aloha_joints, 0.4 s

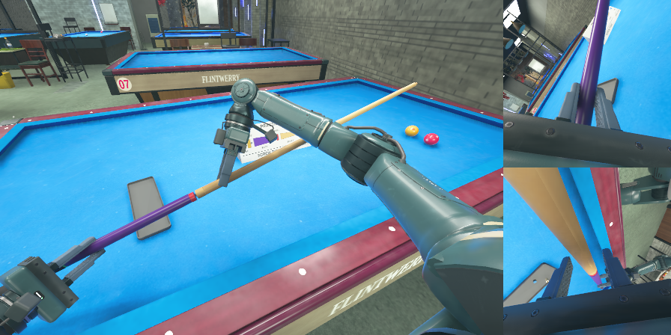R joints 77 31 -64 68 111 -104 -33, 499 -132 233, -38 48 -80, -86 13 49, 46. L joints 9 55 -33 110 -49 10 -144, 495 170 144, 70 -70 -11, -39 -25 -89, 23. Torso joints 372. Base. Head -24 36. Camera 110 -35 555, 74 -33 -59, -41 -91 0
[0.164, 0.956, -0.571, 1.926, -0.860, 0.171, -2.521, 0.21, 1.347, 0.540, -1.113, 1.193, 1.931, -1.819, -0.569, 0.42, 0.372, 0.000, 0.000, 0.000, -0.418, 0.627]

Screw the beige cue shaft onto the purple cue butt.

[0.609, 1.149, -1.027, 1.919, -0.865, 0.200, -2.115, 0.00, 1.317, 0.652, -1.080, 1.469, 1.783, -1.656, -0.654, 0.42, 0.372, 0.000, 0.000, 0.000, -0.416, 0.627]
